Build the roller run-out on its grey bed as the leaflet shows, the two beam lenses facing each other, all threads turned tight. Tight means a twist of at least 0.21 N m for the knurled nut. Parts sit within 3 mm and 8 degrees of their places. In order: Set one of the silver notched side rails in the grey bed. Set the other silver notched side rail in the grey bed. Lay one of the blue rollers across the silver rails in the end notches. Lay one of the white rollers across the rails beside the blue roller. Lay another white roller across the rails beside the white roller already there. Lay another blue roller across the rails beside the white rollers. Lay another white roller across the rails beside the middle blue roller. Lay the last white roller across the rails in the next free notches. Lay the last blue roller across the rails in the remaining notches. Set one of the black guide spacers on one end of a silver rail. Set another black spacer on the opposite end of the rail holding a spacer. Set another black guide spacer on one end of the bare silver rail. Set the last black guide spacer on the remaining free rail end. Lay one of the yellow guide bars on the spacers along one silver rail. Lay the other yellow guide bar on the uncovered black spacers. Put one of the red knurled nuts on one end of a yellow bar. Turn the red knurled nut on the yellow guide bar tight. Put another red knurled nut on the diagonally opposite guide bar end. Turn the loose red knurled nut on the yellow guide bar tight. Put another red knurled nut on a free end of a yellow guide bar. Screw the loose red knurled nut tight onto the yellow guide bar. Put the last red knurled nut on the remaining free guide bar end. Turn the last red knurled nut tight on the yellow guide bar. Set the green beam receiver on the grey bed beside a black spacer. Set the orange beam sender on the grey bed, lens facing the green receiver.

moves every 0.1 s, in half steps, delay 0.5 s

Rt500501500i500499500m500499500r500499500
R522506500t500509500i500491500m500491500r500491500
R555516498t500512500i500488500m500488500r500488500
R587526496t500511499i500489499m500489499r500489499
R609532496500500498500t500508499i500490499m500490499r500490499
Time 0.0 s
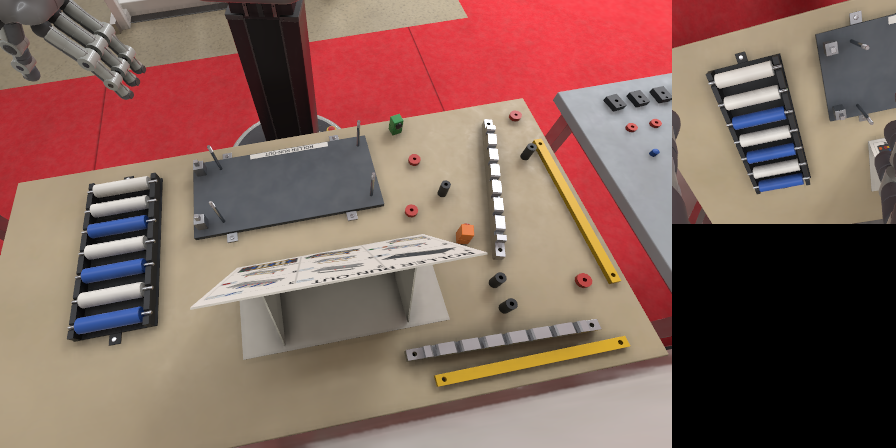C564 R388608372500600500600500490152t500408676i530590678m500590678r470590678e436494446

R615536497t500507500i500489500m500489500r500489500
R618536498t500506500i500488500m500488500r500488500
R617536496t500507500i500488500m500488500r500488500
R619534496500500498500t500508500i500488500m500488500r500488500
R619536496t500508499i500488500m500488500r500488500e539508491
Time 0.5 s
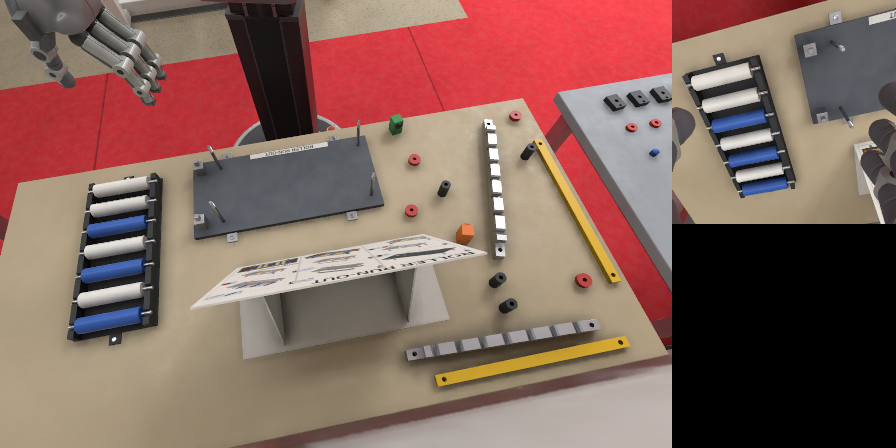C564 R402612372500600500599500490133t500420676i530577678m500577678r470577678e438494449

R617536496t500509499i500488500m500488500r500488500e544510486
R618536498t500510500i500488500m500488500r500488500e542512484
R617536496499500496500t500510500i500488500m500488500r500488500e541514482
R617536496t500511500i500488500m500488500r500488500e545518481
R619534496t500511500i500488500m500488500r500488500e549520481
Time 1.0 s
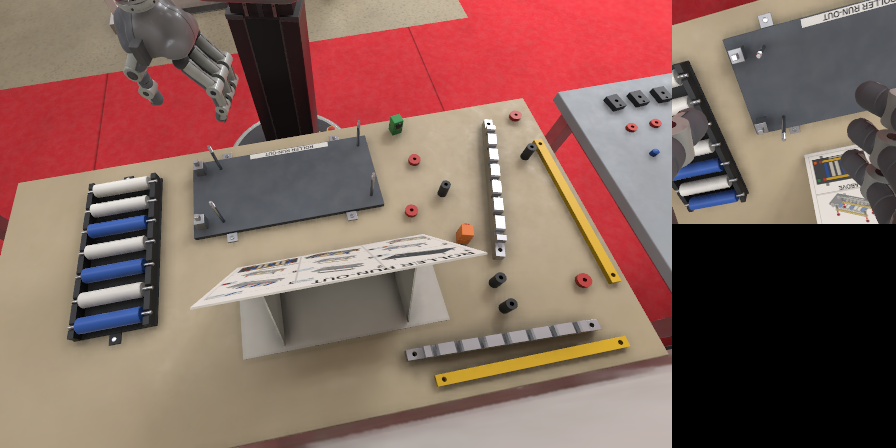C564 R435622371501600500599499489105t500430676i530559678m500558678r470558678e445494449

R619534496t500510500i500488500m500488500r500488500e553524480
R617534496t500512500i500489500m500489500r500489500e556526481
R617536496499500496500t500512500i500495500m500495500r500495500e558530481
R619536496t500512500i500496500m500496500r500496500e558534483
R617536496t500512500e560538485
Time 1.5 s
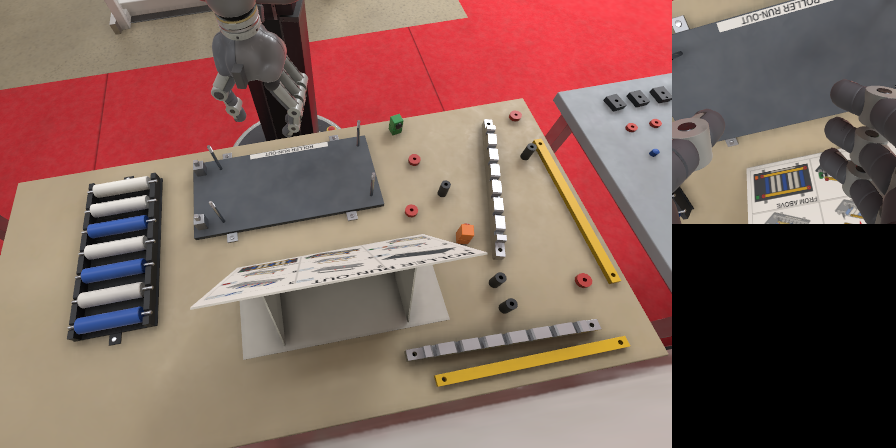C564 R468632370502600500599498489073t500444676i530540678m500540678r470540678e458498445

R617536496t500512500e561540487
R617536494497498496500t500506498i500496499m500496499r500496499e561544487
R617536494t500503500i500499500m500499500r500499500e559548489
R617534496499500496500t500505499i500498500m500498500r500498500e559554489
R617534496t500510498i500496499m500496499r500496499
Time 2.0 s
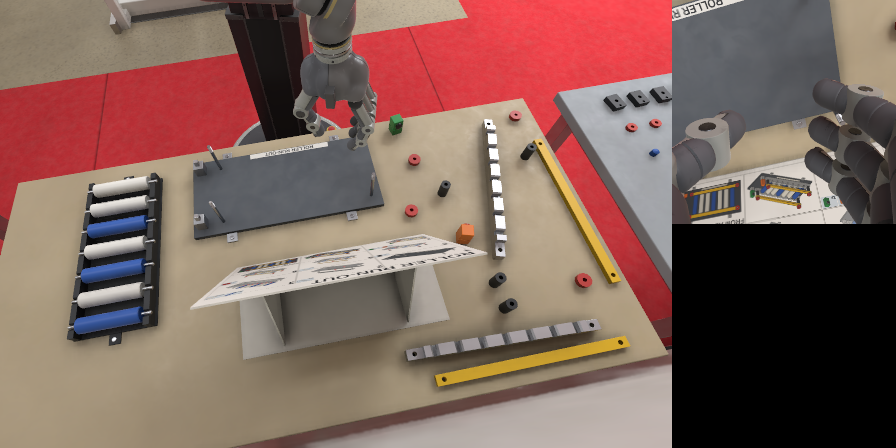C564 R502642369503600500599497489046t500460676i530529678m500529678r470529678e475506439

R617536494t500501500i500501500m500501500r500501500
R617536494t500499501
R617534494
R619534494499500496500e551580492
R615534493e550588495
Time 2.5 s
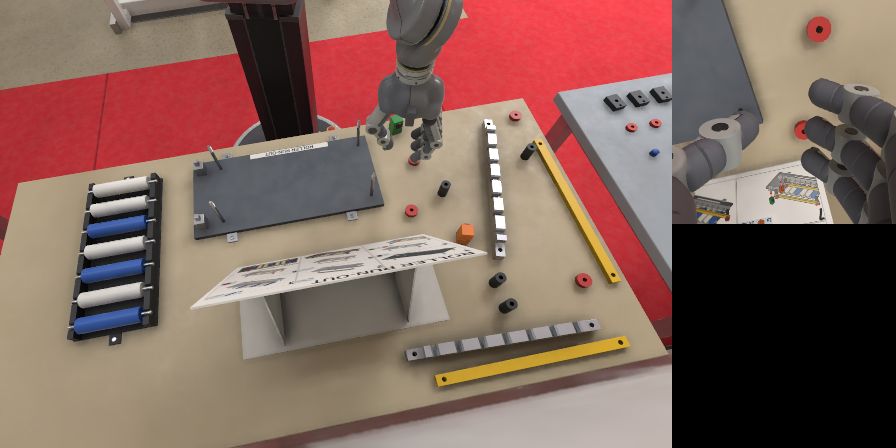C564 R535652368504600500599496490033t500470675i530526678m500526678r470526678e493520436

R611534494497500496500
R599530494
R582524495
R554516494
R524506496
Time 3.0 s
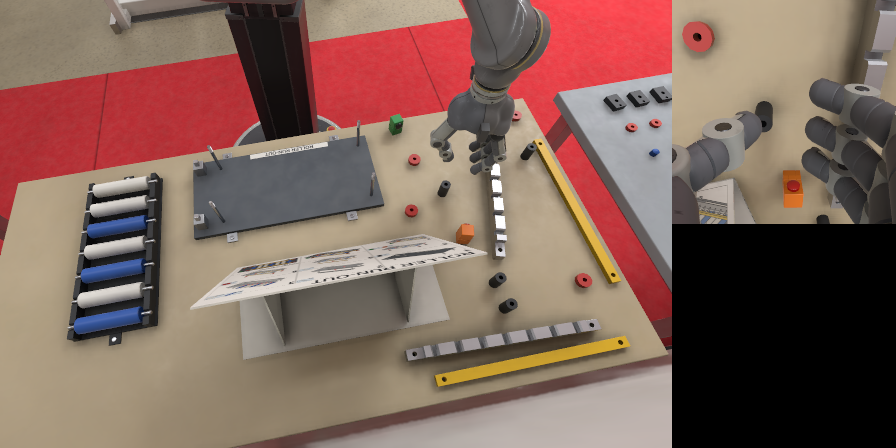C564 R568662367505600500599496489033t500471676i530527678m500527678r470527678e509541433

R503498495
hold
hold
hold
R495516493
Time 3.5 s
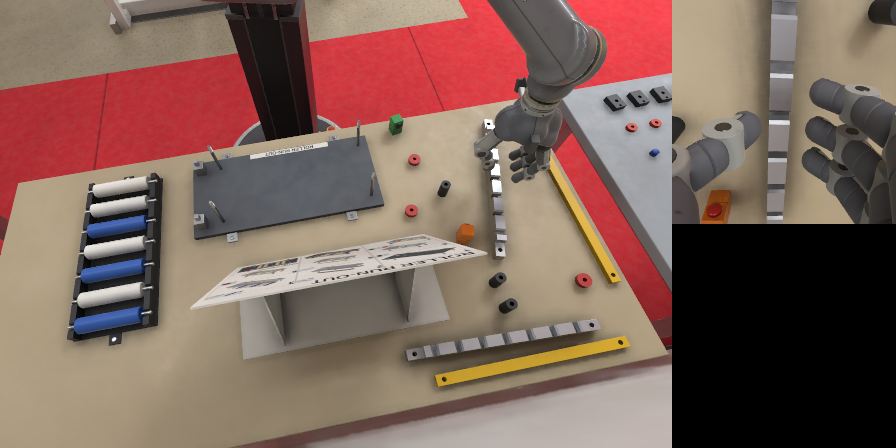C564 R590670366505600500599495489033t500470676i530527678m500527678r470527678e518566430

R490532488
R492544489
R497544496
R498542502
R500534500500500498500
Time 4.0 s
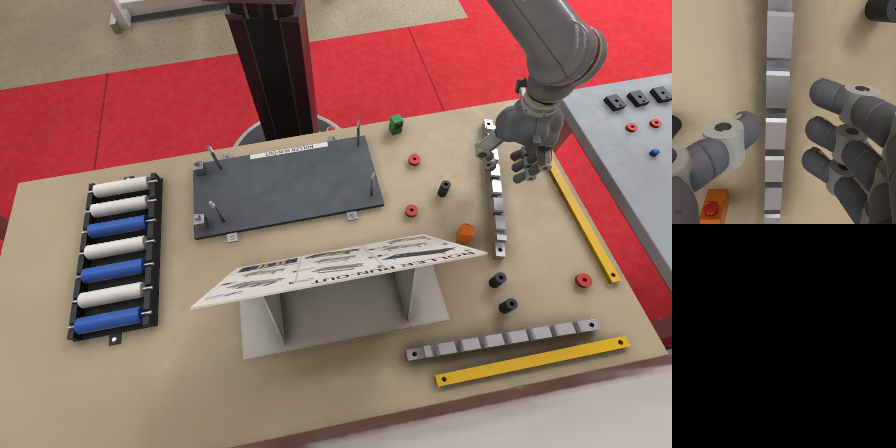C564 R590669366506600499599494490033t500470676i530527678m500527678r470527678e517566430

R500520498
R500506500
hold
hold
Rt500504500i500497500m500497500r500497500
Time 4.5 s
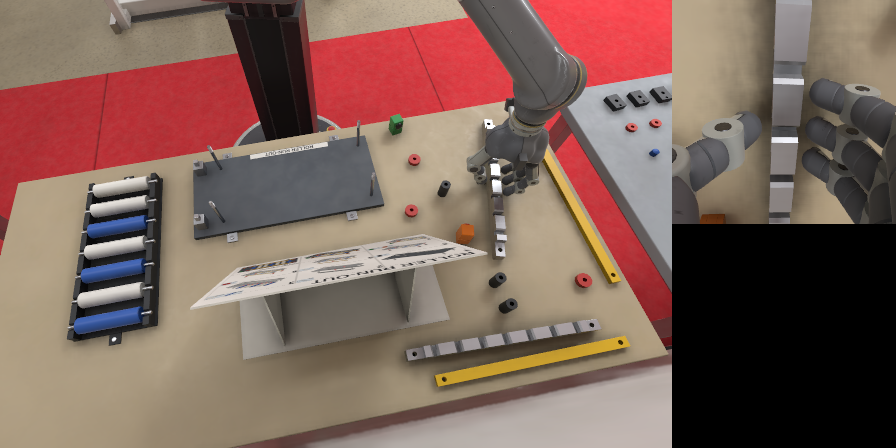C564 R588681364506600499599494490033t500470676i530527678m500527678r470527678e517574427

Rt500512500i500489500m500489500r500489500
Rt500512500i500489500m500489500r500489500
Rt500502499i500499500m500499500r500499500
Rt500509496i500497498m500497498r500497498
Rt500517493i500492497m500492497r500492497
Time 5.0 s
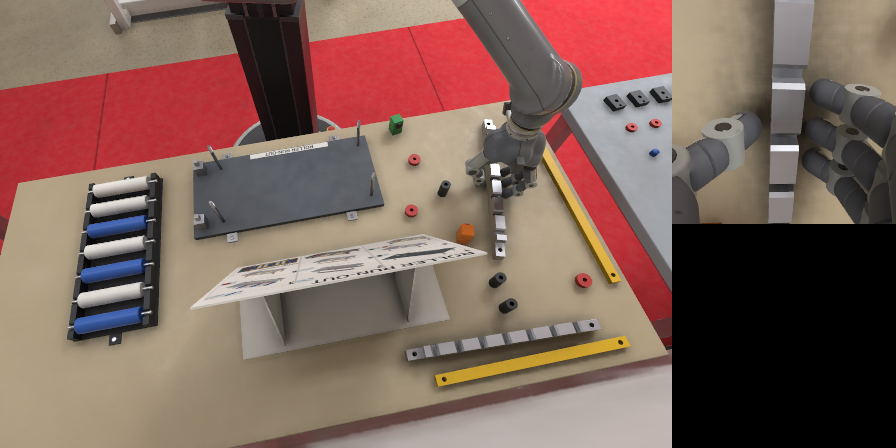C564 R588683364506600499599494489033t500471676i530527678m500527678r470527678e517575427

R498492500500502500500t500522490i500488496m500488496r500488496
R496460501500508500500
R490422500500516500500t500521491i500488496m500488496r500488496
R470394504500524500500
R445390508500530502500e487384537
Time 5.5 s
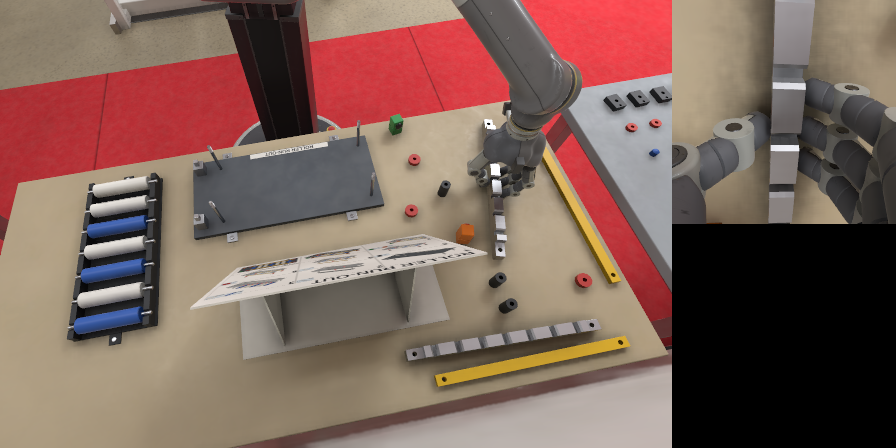C564 R588683364506600499599494489016t500480675i530519677m500519677r470519677e517575427

R421404511502532502500e477382543
R403424516502532502500e467388539
R389444515500532502500e460398536
R379458517500534502500
R375472517503534504500
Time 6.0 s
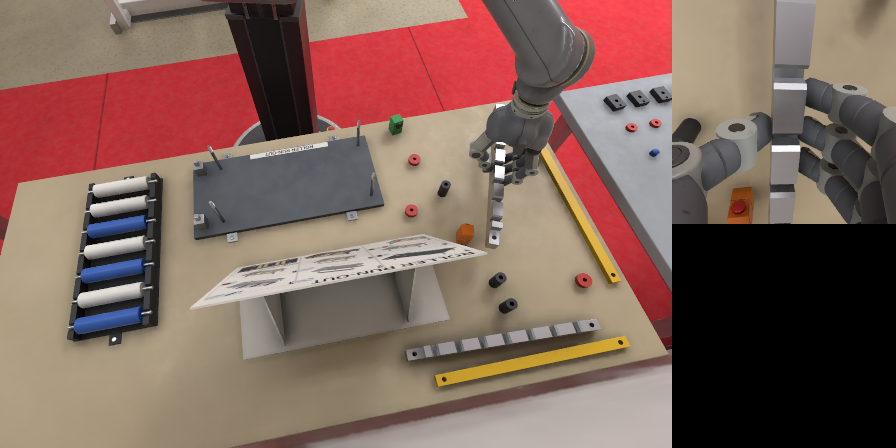C564 R584666365506600498597493475014t500481675i530519677m500518677r470518677e516561430

R373482518503532504500
R371490518500532502500e460444524
R371496518500534502500
R373500520500534502500
R371502516500532502500
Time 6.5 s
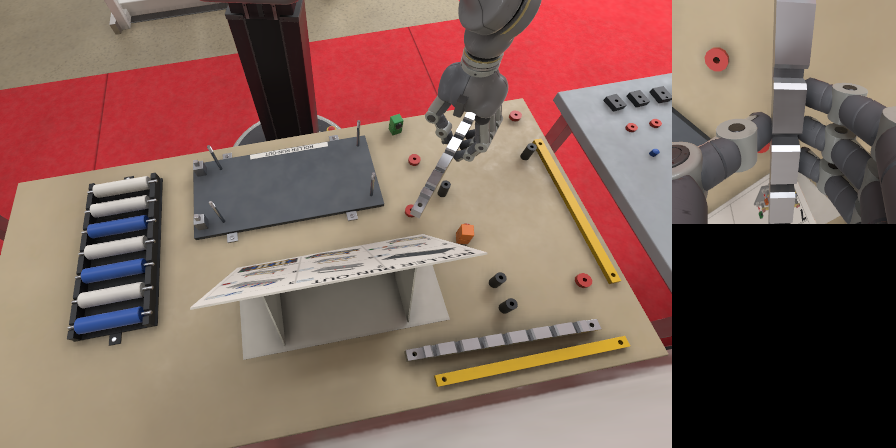C564 R555649369506600497584493446014t500481675i530518677m500518677r470518677e506531441

R371502518502532502500
R373502518500532502500e462472505
R373502518500532502500e464476505
R375502517500532502500e461478499
R377504517500532500500e460480493
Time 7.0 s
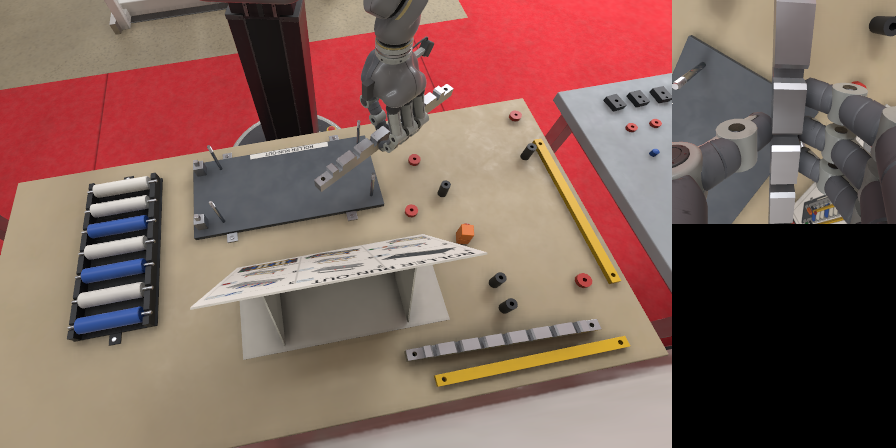C564 R520648374504600495563494423014t500481675i530518677m500518677r470518677e494514446

R383508516500532500500e463484489
R409518513500526502500
R443528509500518502500
R472520505500510502500
R492506501
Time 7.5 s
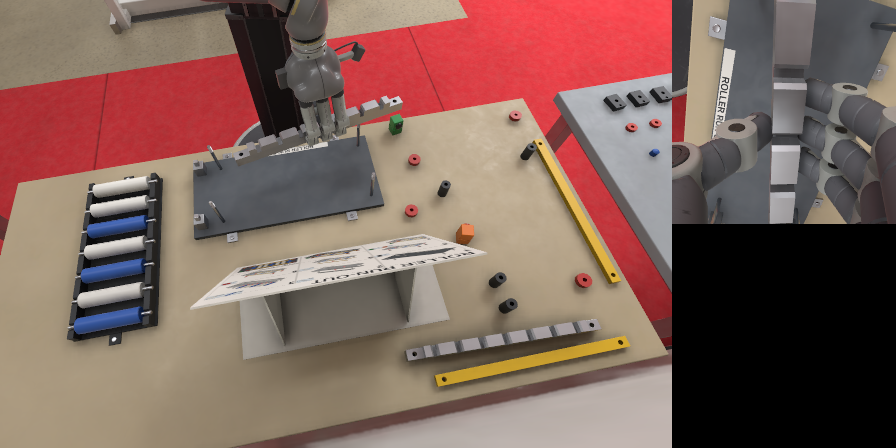C564 R485649378503600494536494407014t500481675i530518677m500518677r470518677e481506447

hold
hold
R497504519498498500500
R494510536
R495512527
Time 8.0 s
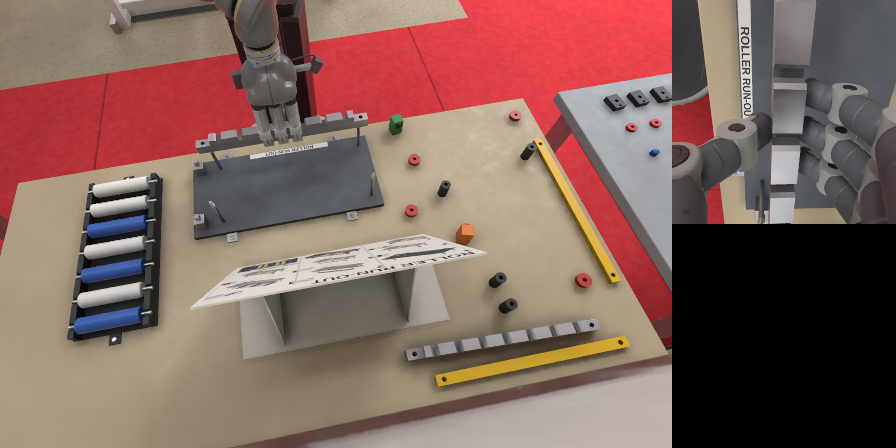C564 R467654381501600494519494402014t500481675i530518677m500518677r470518677e475505442

R498514509
R502514500500500500500
R500512500
hold
R500500500
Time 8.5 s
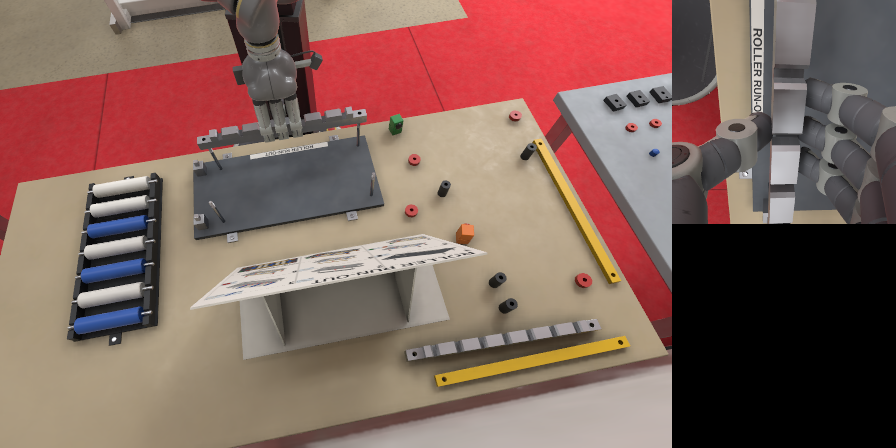C564 R466656386501600493520493402014t500481675i530518677m500518677r470518677e474504443

hold
hold
R500520500
R498542500
R498550500
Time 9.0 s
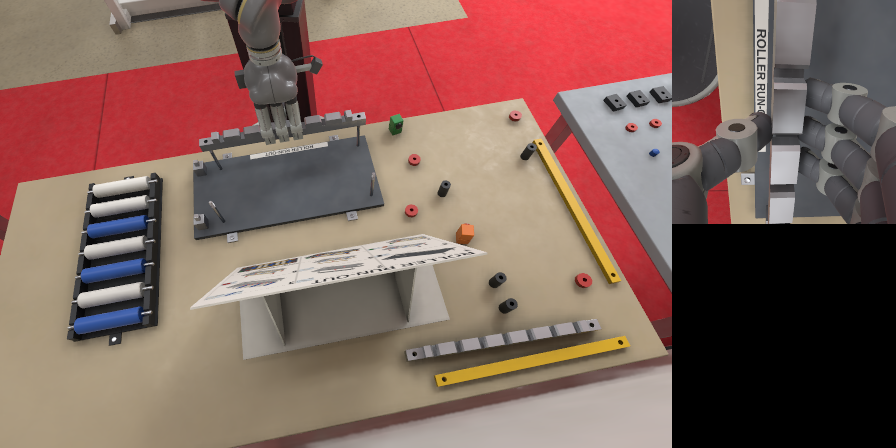C564 R466659386501600493520493402014t500481675i530518677m500518677r470518677e474505441

R500548500
R500550502
R500550500e485528450
R500542500e482526457
R500530500e482518467
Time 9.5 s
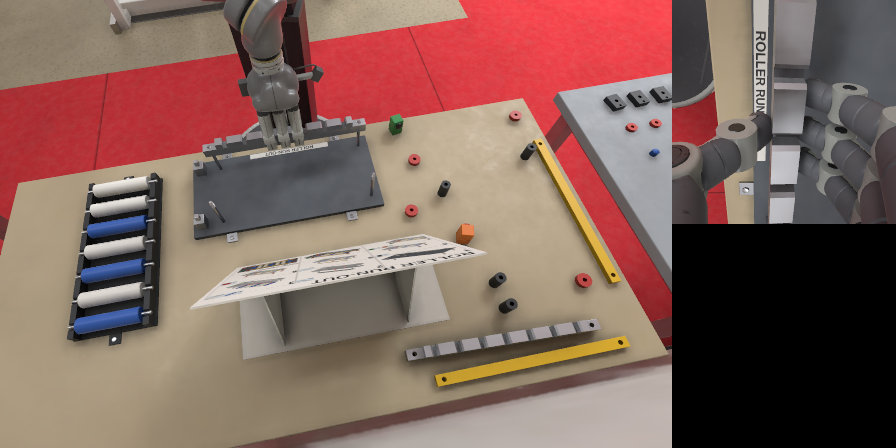C564 R466665386501600493519493402014t500481675i530519677m500518677r470518677e475508436

R500514500e486510480
Re493502493
R500500500e496500499
Rt500520492e498502500
Re500502500
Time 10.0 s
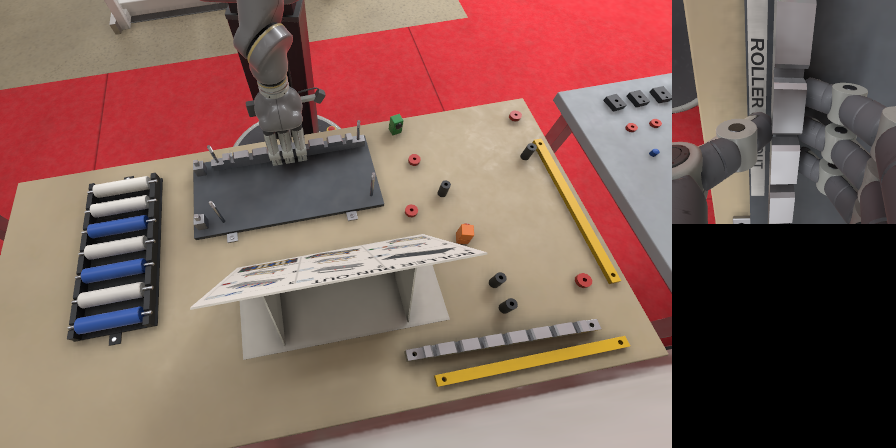C564 R466679386501600493520493402014t500481675i530519678m500518677r470518677e472516423

Re502502500
Re502502500
Rt500515494i500491497m500491497r500491497
Rt500505498i500497499m500497499r500497499
R500502500t500499500i500501500m500501500r500501500
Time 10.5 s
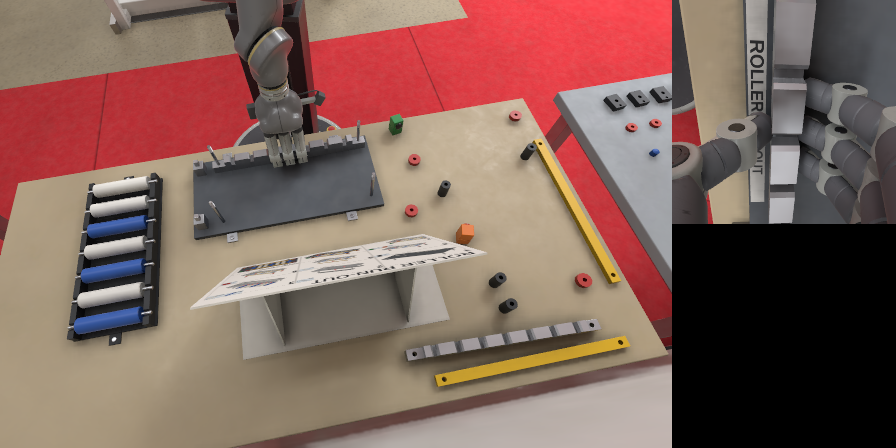C564 R466680386501600493520493402014t500481675i530518677m500518677r470518677e470517420

Rt500498500i500502500m500502500r500502500
R500500500t500497500i500503500m500503500r500503500
R500498500t500497500i500503500m500503500r500503500
R498490500t500497500
R498468502500502500500r500502500
R495448507500506500500t500498500i500501500m500501500
R478444522500514500500t500498500i500501500m500501500r500501500
R461452540502522500500i500501500m500501500r500501500
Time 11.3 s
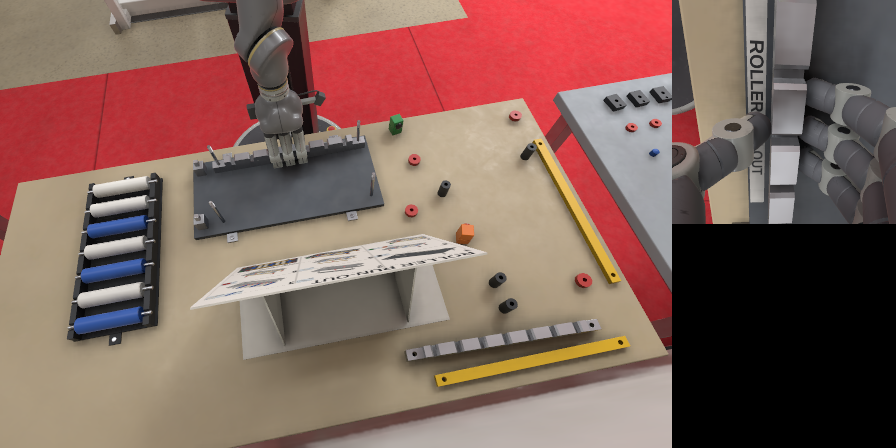C564 R466680386501600493520493402020t500478675i530521678m500521678r470521678e470517420

R455466543502522500500m500501500
R462480538500518500500i500501500
R478492522
hold
R500500500502500502500
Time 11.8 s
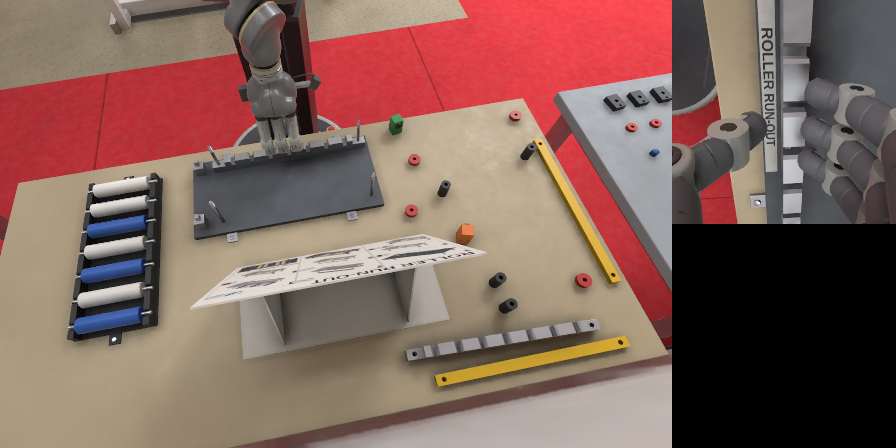C564 R463669389501600493512493401026t500475675i530523678m500523678r470523678e472510430

hold
hold
hold
B500500504
B500500510
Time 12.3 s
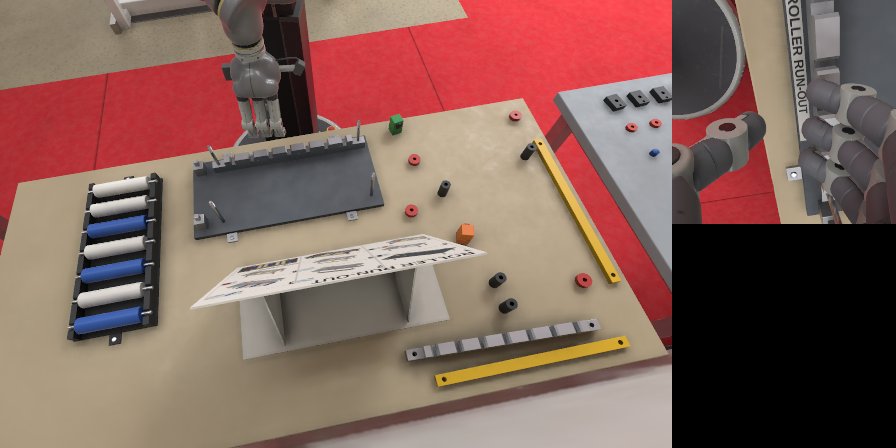C564 R456665396501600493501493400027t500474675i530524678m500524678r470524678e466504436

B500500518
B500500526
R500500502 B500500533
B500500539
B500500546
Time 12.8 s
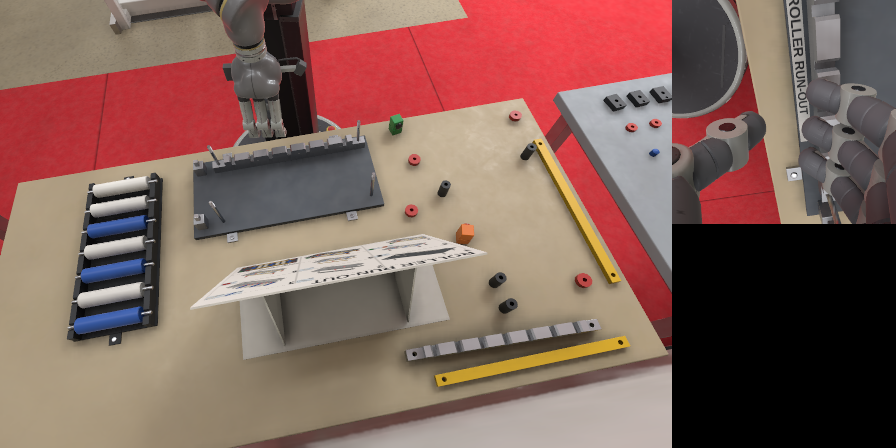C564 R457665396500600493502493400027t500474675i530524678m500524678r470524678e468504436

R500500500 B500500552
R502500500 B500500557
B500500562
B500500567
B500500571
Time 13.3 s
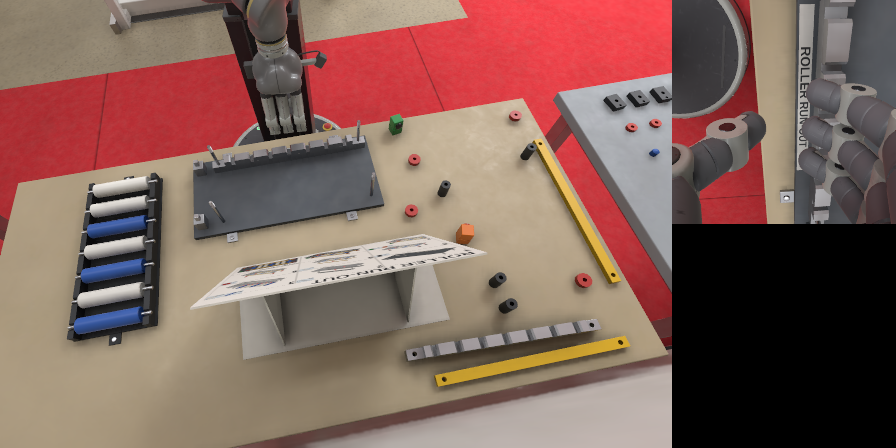C564 R469665399501600493514493401027t500474675i530524678m500524678r470524678e474504440

B500500574
B500500577
B500500580
B500500581
B500500582
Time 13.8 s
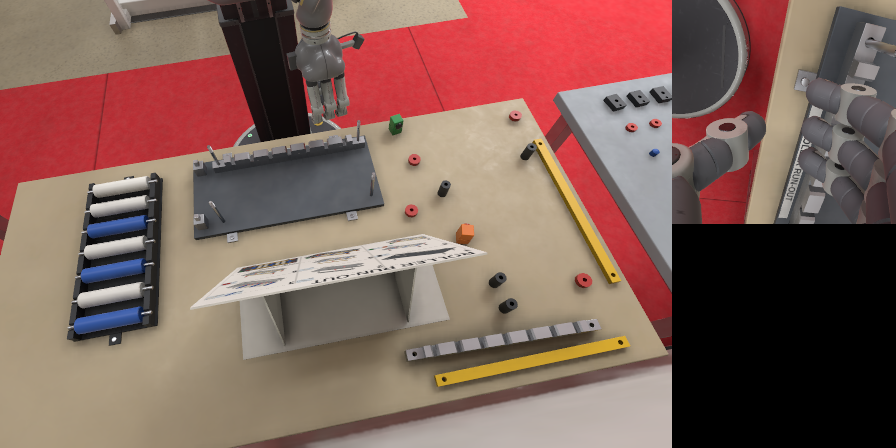C564 R491665409502600494537493407027t500474675i530524678m500524678r470524678e486504450

B500500582
B500500581
B500500580
B500500579
B500500576
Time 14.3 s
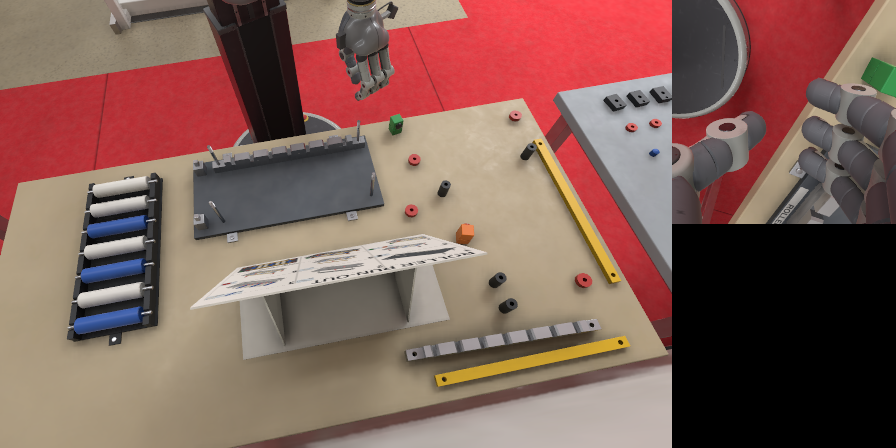C564 R514665429504600495563493423027t500474675i530524678m500524678r470524678e497505466

B500500572
B500500568
B500500564
B500500560
B500500554
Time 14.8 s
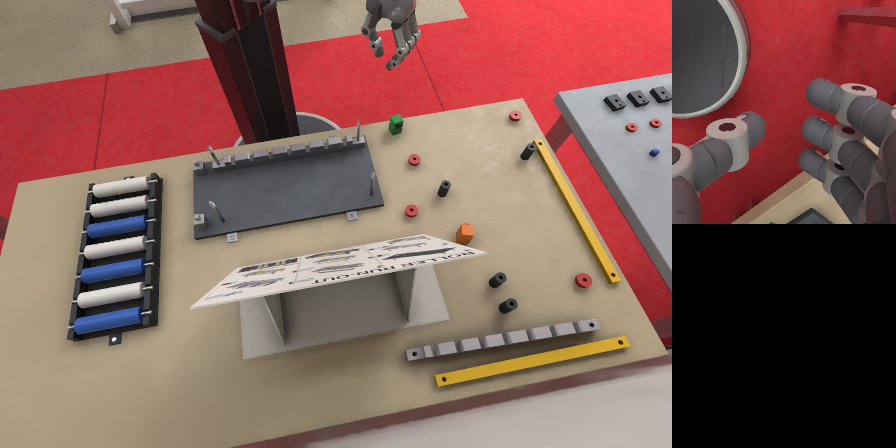C564 R531665455506600496584493446027t500474675i530524678m500524678r470524678e503505485

B500500548
B500500542
R499500498 B500500536
B500500528
B500500521
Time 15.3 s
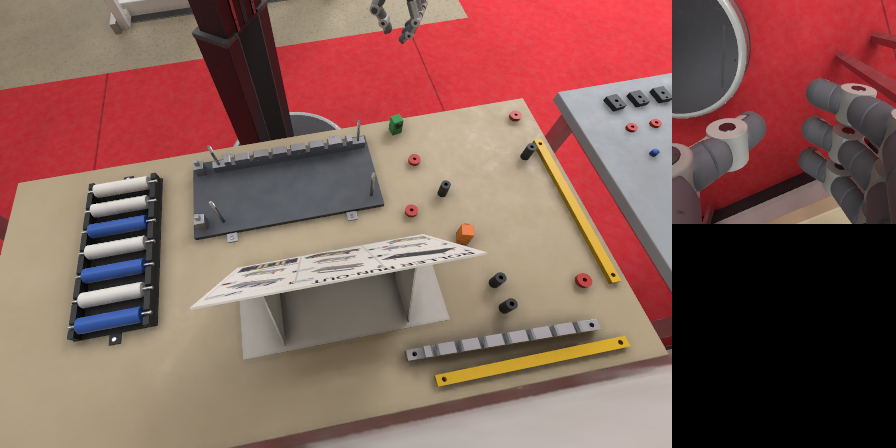C564 R537665480506600498595493469027t500474675i530524678m500524678r470524678e503505502

B500500514
R501500497 B500500507
B501500498
B505500489
R500500500 B510500479
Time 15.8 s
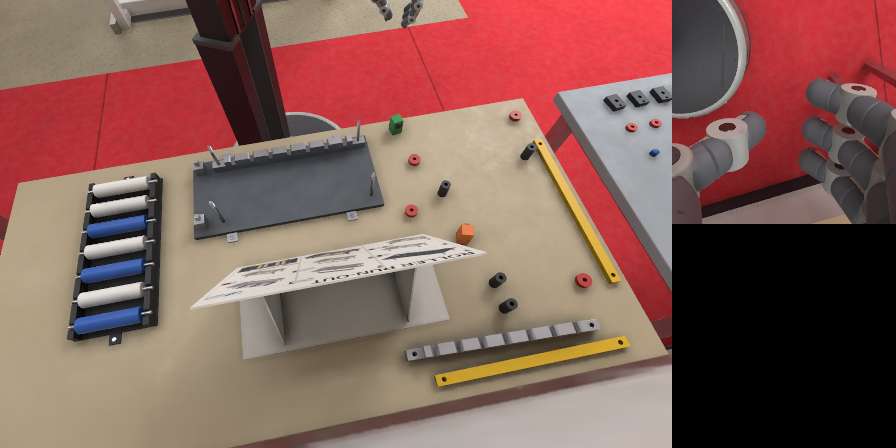C564 R538665494507600499598493482027t500474675i530524678m500524678r470524678e501504512

B515500470
R501500497 B519499462
B523499454
B527499448
B530498441
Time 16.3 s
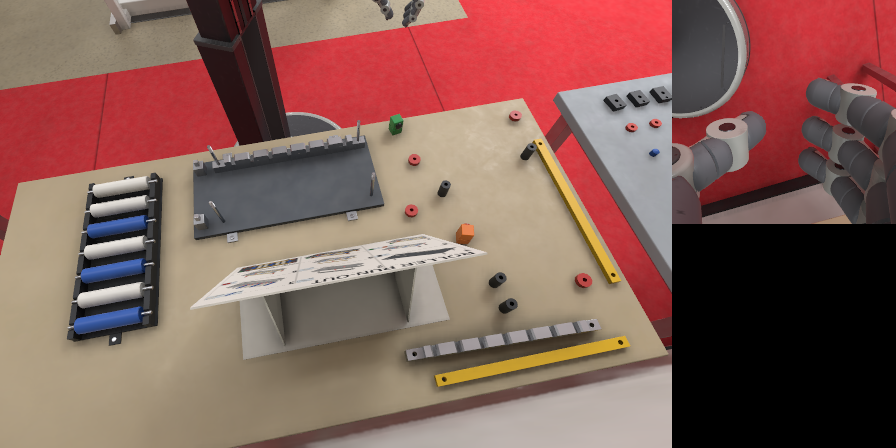C564 R540665493507600499598493482027t500474675i530524678m500524678r470524678e502505513

B533498434
B535498430
R500500497 B537497427
B538497423
B539497423
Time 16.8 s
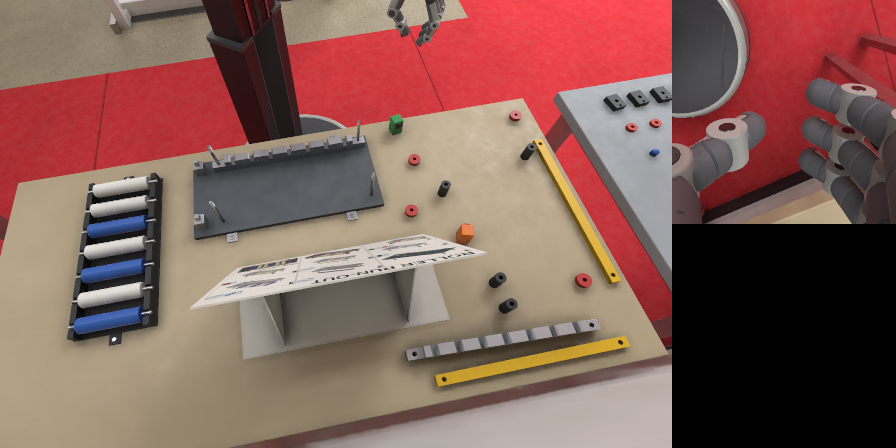C564 R550665471506600498594493466027t500474675i530524678m500524678r470524678e514504498

B540497422
B540497422
B539497424
B537497426
B535497430
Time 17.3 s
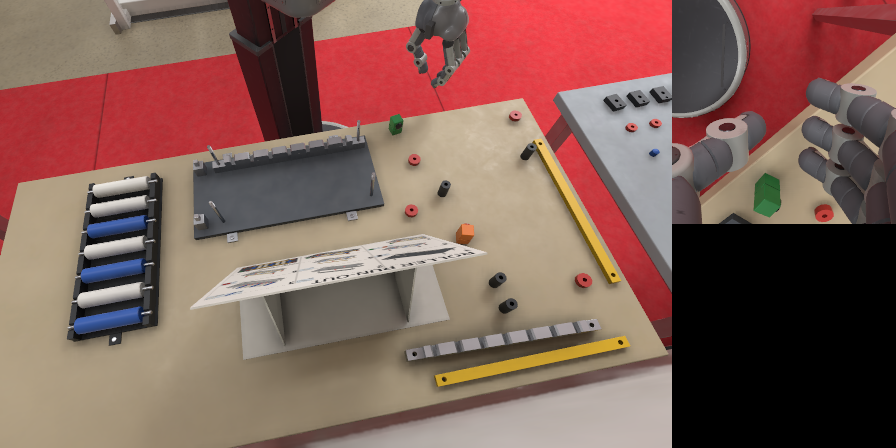C564 R557665432505600496580493441027t500474675i530524678m500524678r470524678e531504469

B533498435
B531498441
B527498447
B523498454
R499500502 B519499463
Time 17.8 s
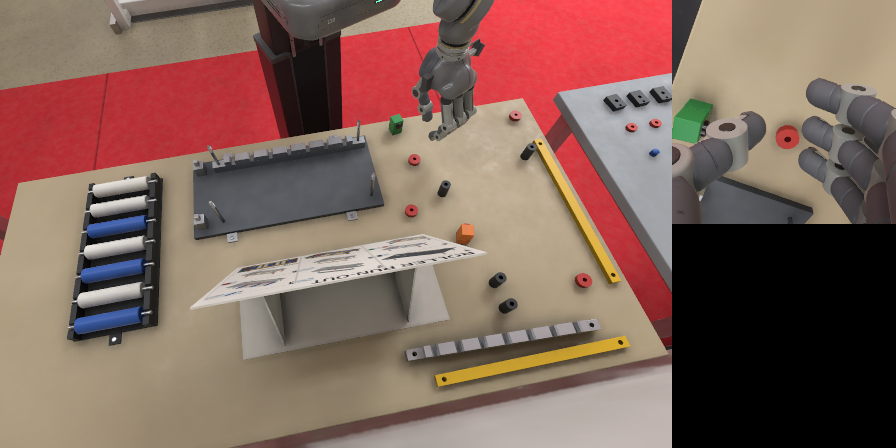C564 R553665391504600495559493420027t500474675i530524678m500524678r470524678e539504434

B515499471
B511499478
R500498502 B506499487
R502498502
hold
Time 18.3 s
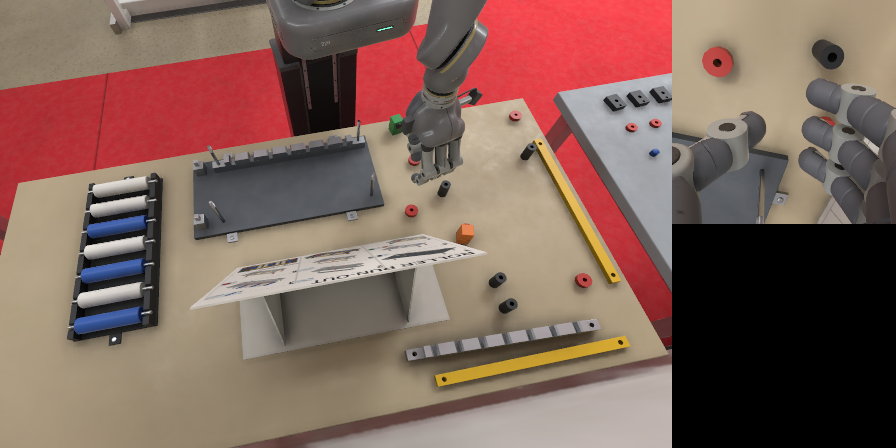C564 R543665363503600494541493409027t500474675i530524678m500524678r470524678e538504407

R500500502
hold
hold
hold
R524502478500502500500 B500500500
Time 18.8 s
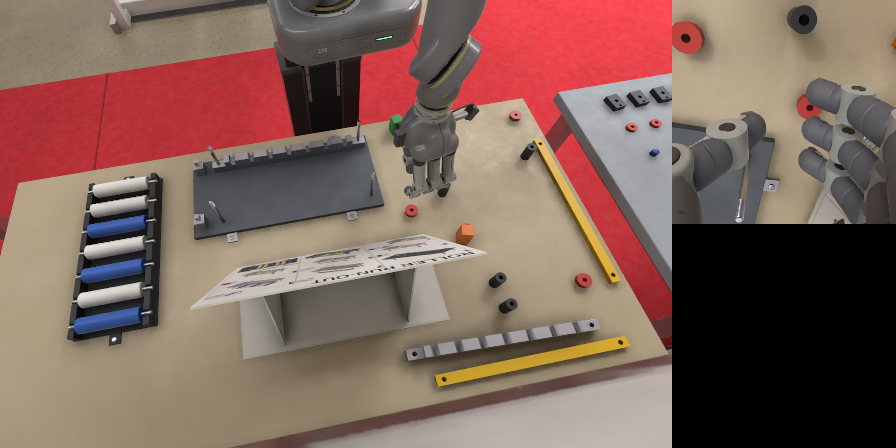C564 R540665357503600494536493407027t500474675i530525678m500524678r470524678e536504399

R549502452500504500500
R568504433500506500500
R577506420500506500500
R574506413500506500500
R570504409500506500500e554554481
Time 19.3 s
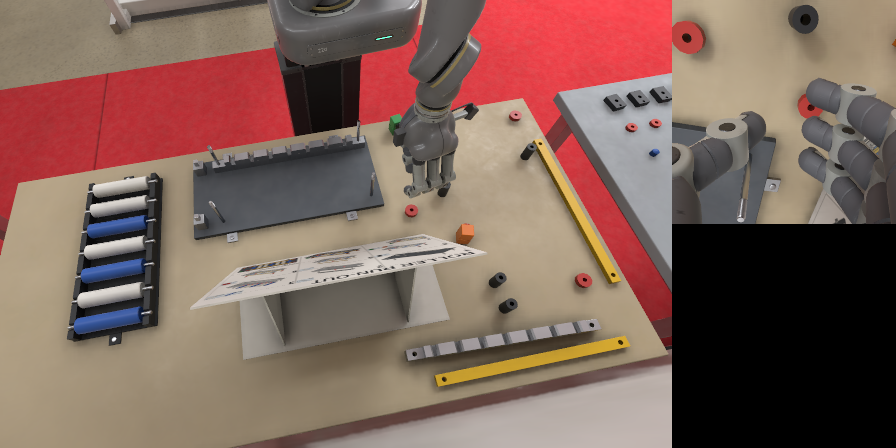C564 R540665357502600494536493407027t500474675i530524678m500524678r470524678e536504399

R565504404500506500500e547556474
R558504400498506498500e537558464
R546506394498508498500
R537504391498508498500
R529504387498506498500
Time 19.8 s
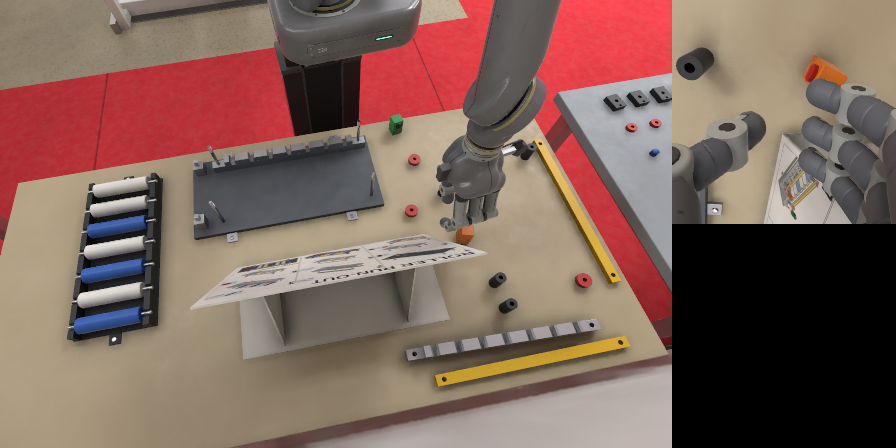C564 R559666336501600494530494405027t500474675i530524678m500524678r470524678e551515397

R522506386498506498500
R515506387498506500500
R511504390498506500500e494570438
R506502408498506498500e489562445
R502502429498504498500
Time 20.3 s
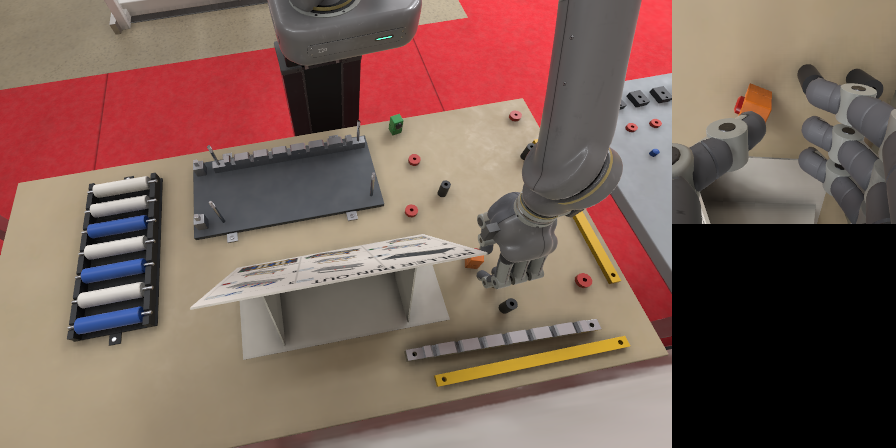C564 R573668307501600495524495403027t500474675i530524678m500524678r470524678e561532386

R501502460
R500500488
hold
hold
R500518500498504500500
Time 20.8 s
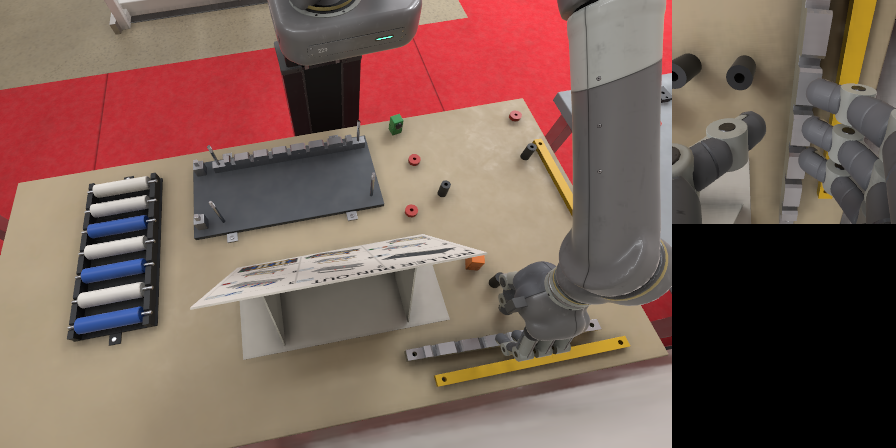C564 R577669278500600495519495402027t500474675i530525678m500524678r470524678e560551369

R500536500498506500500
R500546500
R498544500
R498540500
R500532498
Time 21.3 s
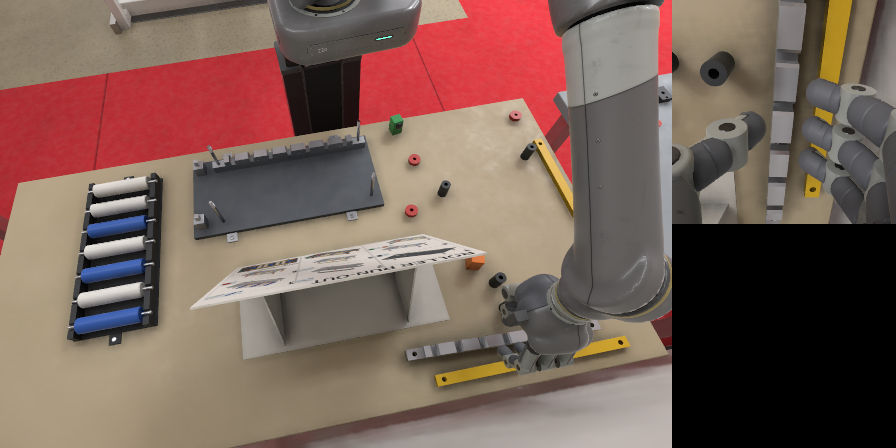C564 R577669275501600494518494402027t500474675i530525678m500524678r470524678e559555365

R500518500
hold
hold
hold
Rt500503500i500496500m500496500r500497500
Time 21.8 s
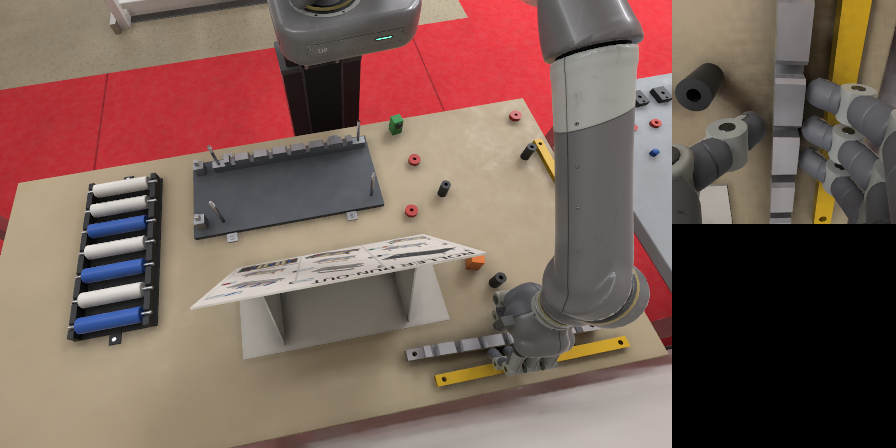C564 R577681275501600494516494401027t500474675i530525678m500524678r470524678e560561363

Rt500507500i500493500m500494500r500494500
Rt500505499i500498500m500498500r500498500
Rt500502500r500498500
Rt500499500r500495500
Rr500495500
Rt500501500i500499500m500499500r500499500
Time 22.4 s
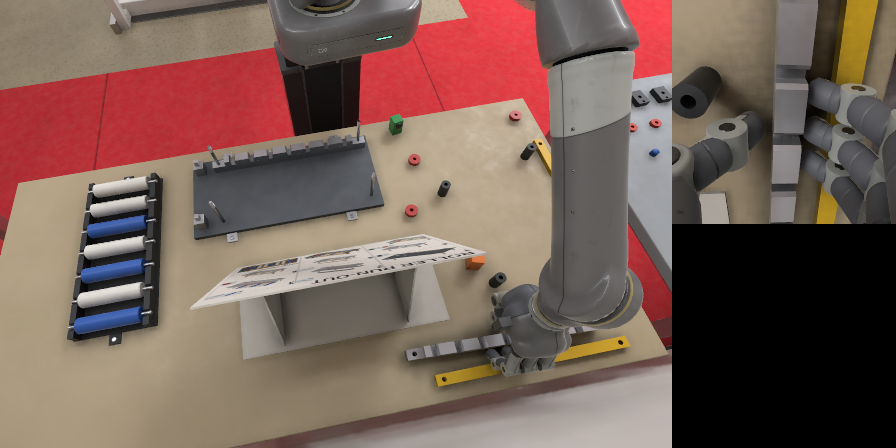C564 R577683275501600493516493401026t500474675i530524678m500523678r470524678e560563363

Rt500511496i500494498m500494498r500496498
Rt500520493i500490497m500490497r500492497
Rt500522490i500489496m500489496r500489495
R500494500t500520491
R498468500t500520491i500488496m500489496r500488495
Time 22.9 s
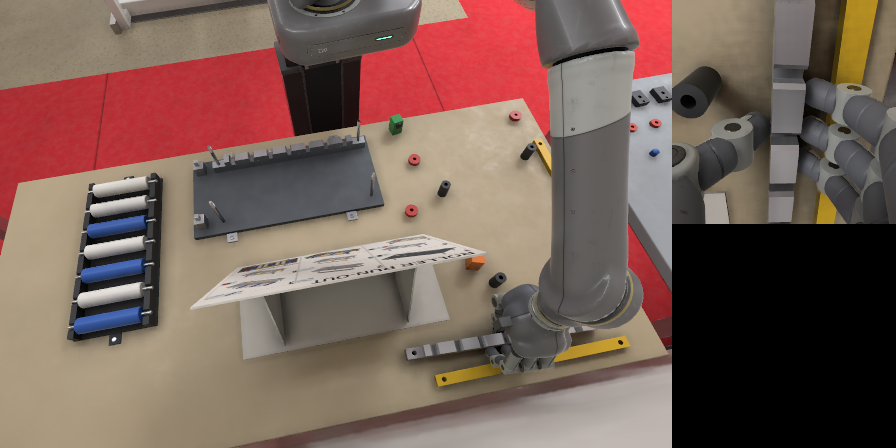C564 R577683275501600493516493401020t500478675i530522678m500521678r470519678e560563363

R494434501
R487404502r500488496
R483386505e492432525
R481376505e489430529
R481376507e483430528
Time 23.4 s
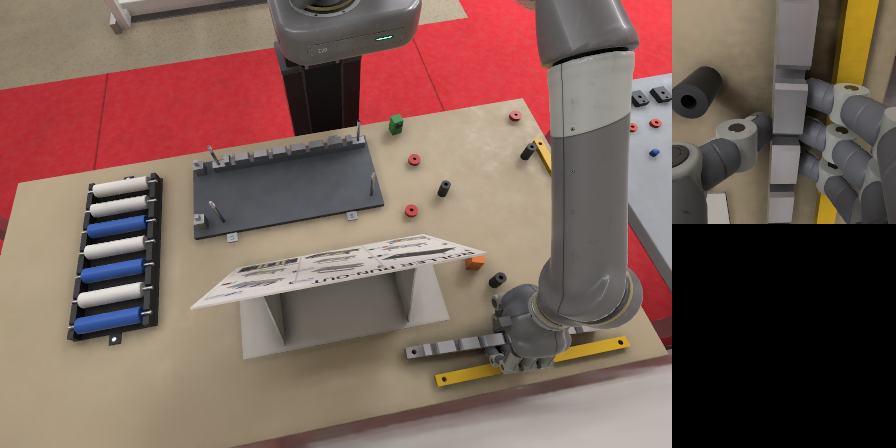C564 R577683275501600493516493401014t500481674i530519677m500519677r470518678e560562363

R479376506e480434525
R476378508e475436526
R469380513502500500500e473438528
R460384520
R446394533
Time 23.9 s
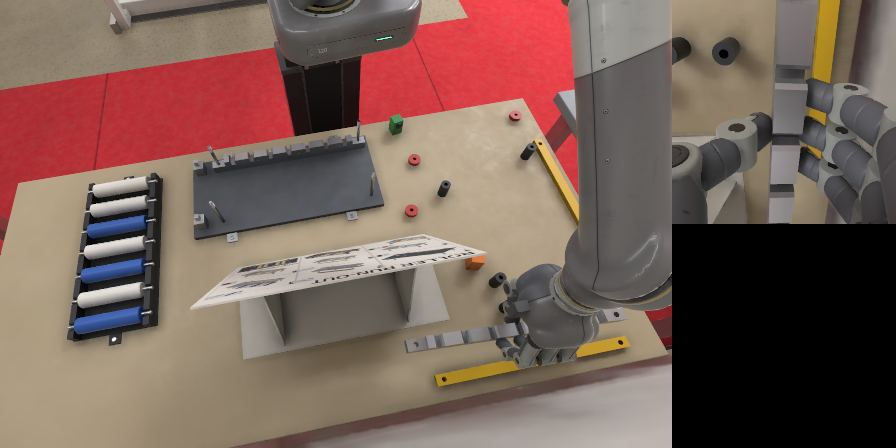C564 R573657276501600493516493401014t500481675i530519677m500519677r470518678e557546369

R434408543
R421434558
R410458566
R404482573
R402502575e452448555
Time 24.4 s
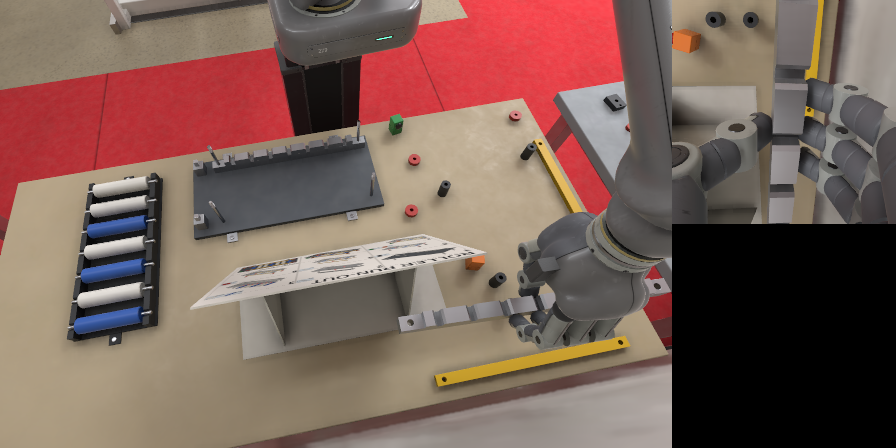C564 R565624279501600493516493401014t500481675i530519677m500519677r470518678e550527378

R404514577502498502500e453456549
R406520577
R404524575
R406528573
R411538570
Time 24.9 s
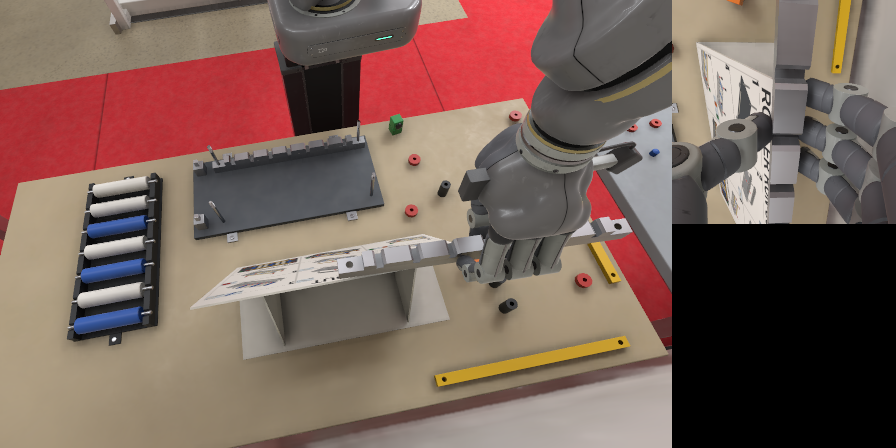C564 R543609295502600493515493401014t500481675i530519677m500519677r470518678e536507393

R416550567502498500500
R419562559
R420572553500498502500
R423576550
R423576548e501514456
